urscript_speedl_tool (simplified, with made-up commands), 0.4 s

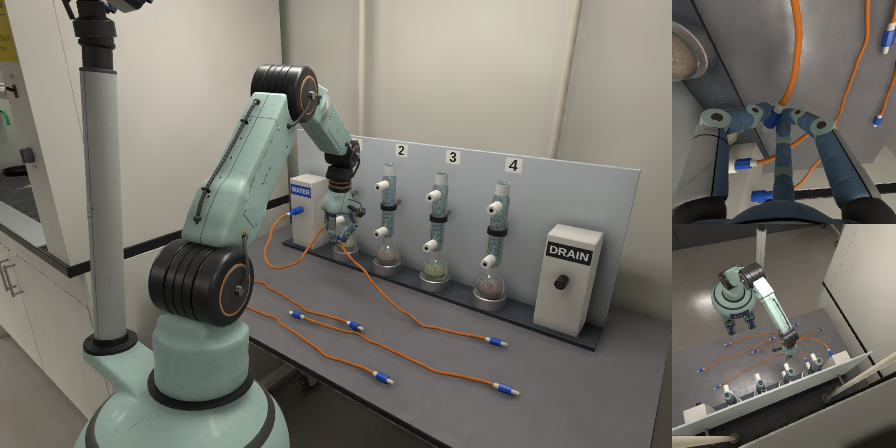R -8 481 1157, -9 99 7, -98 -7 -19, 6, tips 0 -24 145, 4 1 146, -5 2 147. Base. Camera 629, 0 35 94, 100 1 0

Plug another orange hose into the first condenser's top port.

speedl(in_tool([-0.110, 0.076, -0.169, -0.08, -0.14, 1.28]), a=5)
rq_move(174)
set_thumb([0.000, 0.000, 0.000])
set_index([0.000, 0.000, 0.000])
set_middle([0.000, 0.000, 0.000])
set_base([0.000, 0.000, 0.000])
